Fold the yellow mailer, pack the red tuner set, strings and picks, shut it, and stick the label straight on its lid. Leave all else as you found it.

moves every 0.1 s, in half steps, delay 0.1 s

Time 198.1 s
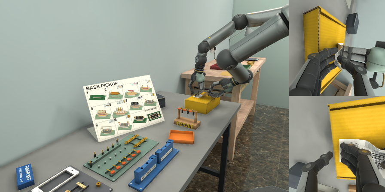C518 R586608584489599508576513436019t500481645i523517647m500517647r477517647e655494589 L609603567426555538457417536006t500511645i523492646m500487647r477494645e597537484

Rm500504501r500503501 Lm500493498r500493501
Li500497500
Lt500502500i500498500r500497501
L505498494r500498500
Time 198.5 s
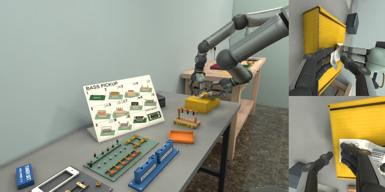C518 R586608584489599508576513436019t500481645i523518646m500518646r477518646e655494589 L609604567425555538458417536023t500518645i523483647m500478646r477484646e597537484

Rr500503502 L509496491500502500500m500500499
Rm500503502 L515496487500506500500m500501499
L520496483500508500500m500502499
L525496480499510498500m500503499
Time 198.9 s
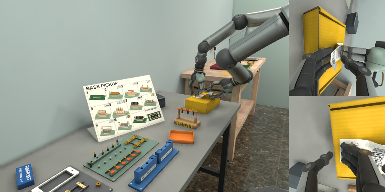C518 R586608584490599508576513436020t500481645i523519647m500519647r477519647e655493589 L609603566426554540459417537025t500519645i523482647m500477647r477482646e596536484

Rr500501501 L528494477499512498500t500502500i500498500m500501499r500498500
R501514502503500500500m500501501 L520492480500514500500m500501500
Ri500500501m500501501 L513496483500516500500t500502500m500501501
Rm500500501r500500501 L512496479500520500500
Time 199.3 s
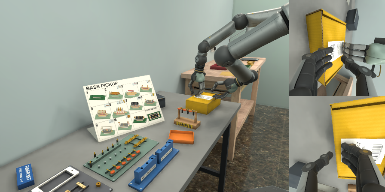C518 R586608583489599508576513436021t500481645i523520647m500520647r477519647e655494589 L615602562430554546462417540024t500520645i523481647m500479646r477481646e593532484

L511494475500524500500
L509492479499522498500
Ri500500501 L506494484497518500500
Ri500499500m500500501r500500501
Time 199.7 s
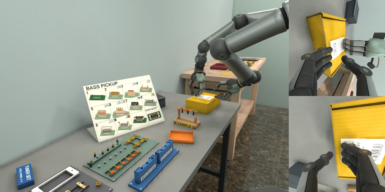C518 R586608583490599508576513436020t500481645i523519647m500519647r477519647e655494588 L617601558439555557469417546024t500521645i523480647m500480647r477480646e588524484

R502514503m500499500r500499500 L500498497500502500500
L500500500
hold
hold
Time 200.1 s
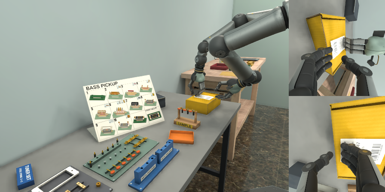C518 R587608583490599508576513436020t500481645i523519647m500518647r477518647e655494589 L618601557441555559471417547024t500521645i523480647m500480647r477480646e586522484

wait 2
L498502501
hold
Ri500499500
hold
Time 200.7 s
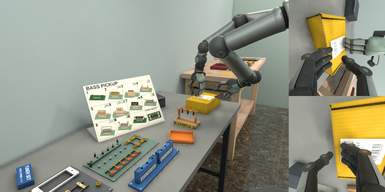C518 R587608583490599508576513436020t500481645i523518647m500518647r477518647e655494589 L617601557441555559471417547024t500521645i523480647m500480647r477480646e586522484

hold
L493498497498512497500t500501500i500499500m500499500r500499500
L484496494494528492500
L469494490491546487500e435472399
R498512504r500501500 L459494487488560484500r500499500e426464359
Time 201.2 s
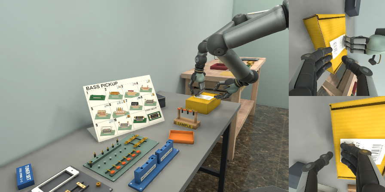C518 R587608583490599508576513436020t500481645i523518647m500518647r477518647e655494589 L615601556452559565474420554025t500522645i523479647m500479647r477480646e582519480

L452492485486570483500e433434366
R498512504 L446494487481576484500e452430384
R499512506 L430500496476576490500e472448417
R497512507 L416510503470576497500e488470467
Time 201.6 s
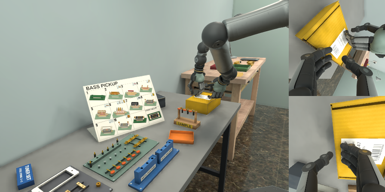C518 R586608583490599508576513436019t500481645i523518646m500518646r477518646e655494588 L605600554495570571499429570026t500522645i523479647m500479647r477479647e569508453

Rr500500501 L423514509474560499500e498488504
R496512505 L449518507484536499500e502500520
R498512504 L475522506493518500500
R500512503i500501500 L492520503
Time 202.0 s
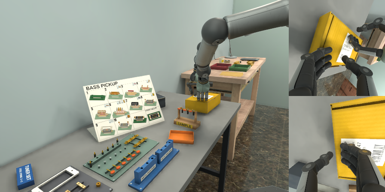C518 R585608584490599508576513436019t500481645i523517646m500517646r477518646e654494588 L592604555521579557526439575026t500522645i523479647m500479647r477479647e568505450

R500512503i500501501m500501501 L500518500
L502512499
R506510498 L502508499
R513510491r500502501
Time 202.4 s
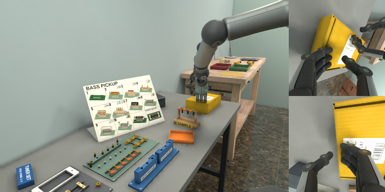C518 R585608584490599508576513436019t500481645i523517646m500518646r477517646e654494587 L591606555521579557527439575025t500522645i523481646m500480646r477479647e568506451

R524510483i500502501m500502501
R535510473i500504501r500505502 Li500497501
R541510468i500506502m500506502r500507503 Li500496501m500497501
R540510469i500507502m500507502r500508503
